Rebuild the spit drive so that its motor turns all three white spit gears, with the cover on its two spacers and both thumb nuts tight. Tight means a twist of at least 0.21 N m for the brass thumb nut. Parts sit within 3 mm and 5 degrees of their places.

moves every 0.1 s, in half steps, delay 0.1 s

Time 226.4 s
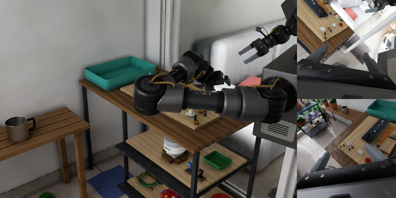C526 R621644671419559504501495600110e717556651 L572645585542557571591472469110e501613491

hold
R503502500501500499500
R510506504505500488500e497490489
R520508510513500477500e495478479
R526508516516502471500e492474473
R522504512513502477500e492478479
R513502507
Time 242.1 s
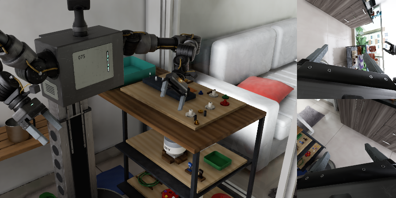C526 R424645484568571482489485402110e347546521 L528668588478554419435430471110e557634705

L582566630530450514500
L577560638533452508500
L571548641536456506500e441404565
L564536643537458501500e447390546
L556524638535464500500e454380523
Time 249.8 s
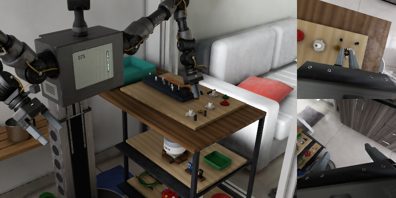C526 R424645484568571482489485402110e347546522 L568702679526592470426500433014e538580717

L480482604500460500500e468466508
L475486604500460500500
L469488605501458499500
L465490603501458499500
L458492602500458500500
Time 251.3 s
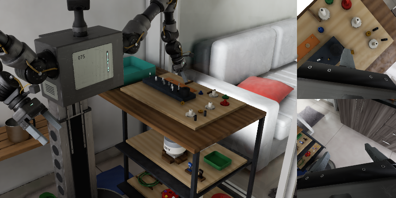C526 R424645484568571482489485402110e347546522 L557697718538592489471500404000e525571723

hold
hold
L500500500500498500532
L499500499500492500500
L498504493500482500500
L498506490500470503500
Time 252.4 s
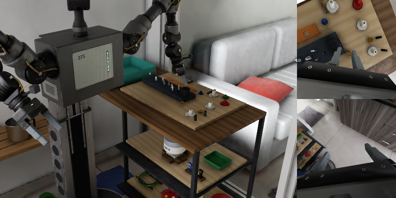C526 R424645484568571482489485402110e347546522 L556700715537593501503500400032e529572721

L495516490500456503500
L495516490500456503500
L495518490500458503500
L494518492499458501500
L495520493499456501500
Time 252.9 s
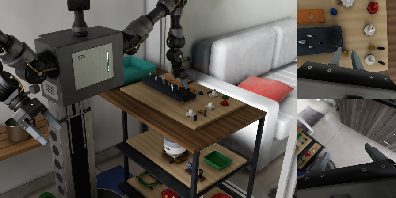C526 R424645484568571482489485402110e347546522 L555704713533594513538500407032e537575716

L494520495497456503500
L497520494499456504500e536520470
L496520496499458501500e534520469
L496520496499458501500e530522473
L496522496499456501500e525524482
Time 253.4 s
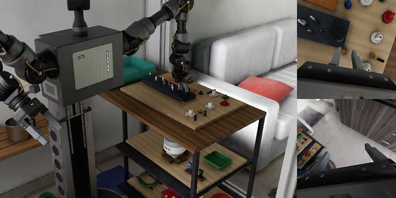C526 R424645484568571482489485402110e347546522 L554708711524594523568500427032e545580709

L496520496497456503500e521524486
L496522499497456503500
L496522499497456500500
L496522499497458500500
L496520499499460501500
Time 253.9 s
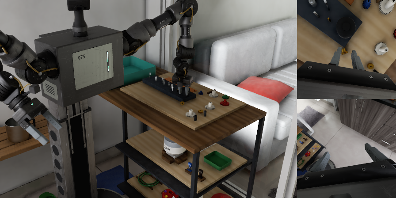C526 R424645484568571482489485402110e347546522 L553714711514595528590500456032e550586706

L496518499499462501500
L497518500499472501500
L499518499497482500500
L500518500
L500516500500498500500
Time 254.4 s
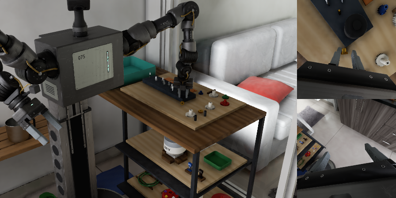C526 R424645484568571482489485402110e347546522 L552719711505596529598500482032e551591707

L499510501
hold
L500500500
hold
hold
L494486495500496500500
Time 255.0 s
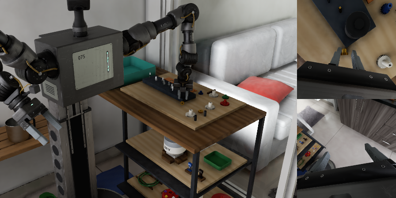C526 R424645484568571482489485402110e347546522 L552721711505596529599500483032e552594708

L488476489500492500500e501474484
L488484489500492500500e504484484
L493504493
L497516497
L500518500
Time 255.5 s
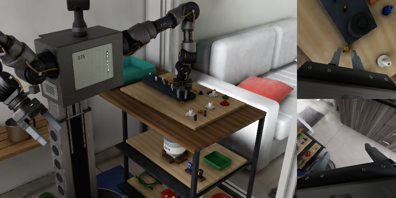C526 R423646484568571482489485402110e347546522 L550719709504596529599500487032e552592706

L501512501
hold
hold
hold
hold
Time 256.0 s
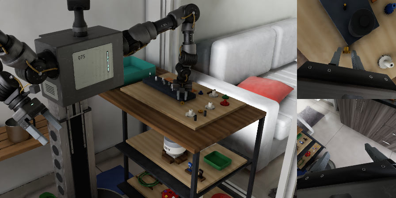C526 R424645484568571482489485402110e347546522 L550721709504596529599500487032e552594707

L500498500500490500500
L500494500500482500500
L500490500500470500500
L499488501500464500500
L500488500500458500500
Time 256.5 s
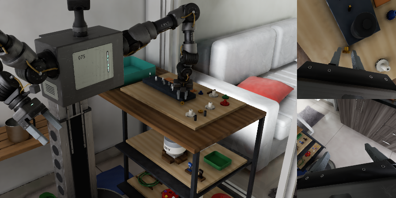C526 R424645484568571482489485402110e347546522 L550720709500596529600500501032e552593707

L500488500500458500500
L501492501500458500500
L503496500500462500500
L503504500500474500500e503504497
L500510500500484500500
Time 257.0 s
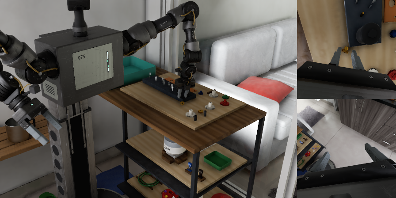C526 R424645484568571482489485402110e347546522 L551718709490596527594500534032e551591707

L499516501
L500516500
L500512500
hold
hold
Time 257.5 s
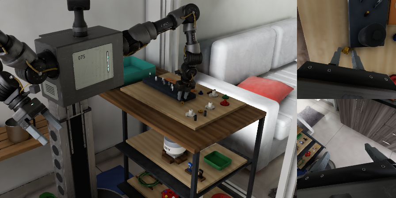C526 R424645484568571482489485402110e347546522 L550721709489596527592500538032e552594707

hold
L500486500500504500500
L501478501500510500500
L501486501
L499504501
L500514500500502500500
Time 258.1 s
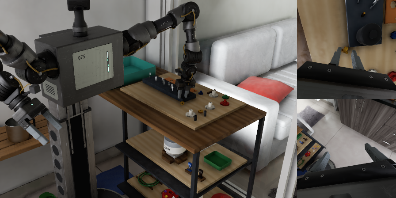C526 R424645484568571482489485402110e347546522 L551718709490596527594500534032e552592706

L500516500
hold
L499504501
hold
hold
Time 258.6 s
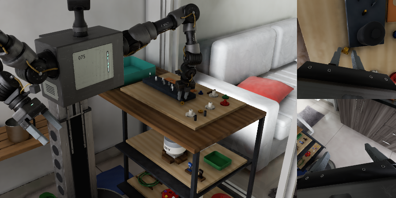C526 R424645484568571482489485402110e347546522 L551721709490596527594500533032e552594707

L501502499494502497500
L503502500486504495500
L501504501477508493500
L499504501473510491503
L499506501471512490500
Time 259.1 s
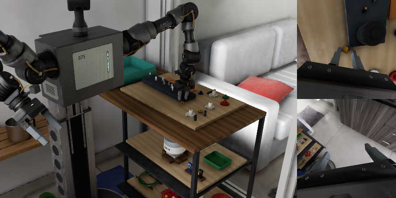C526 R424645484568571482489485402110e347546522 L551721709494598520595500531032e550593710

L500504500470512491500
L500504500470512491500
L500504500470512491500
L500504500469512493500
L500502500469512493503
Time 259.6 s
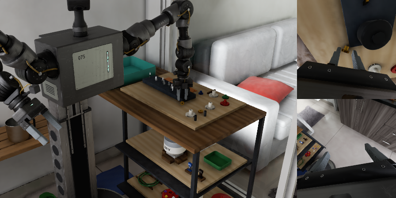C526 R424645484568571482489485402110e347546522 L551723709502600496598499521035e544590717

L497502500469512493500
L497502500470512494500
L499504499473510494500
L500508497477508495500
L498516496486506498500
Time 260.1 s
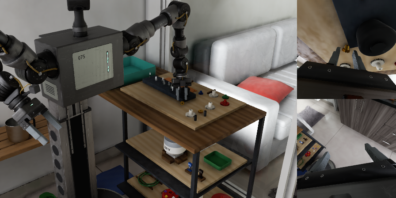C526 R424645484568571482489485402110e347546522 L551723709505596471599498512038e541594722

L501520496494502500500
L501516496
hold
hold
hold
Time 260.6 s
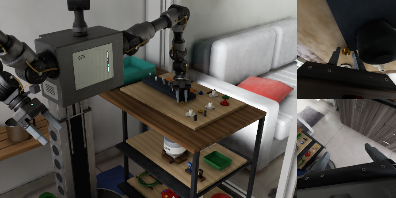C526 R424645484568571482489485402110e347546522 L551726709505593465600498510038e541599724

L500504497
L500508494
L501512493
L501512493
hold
hold
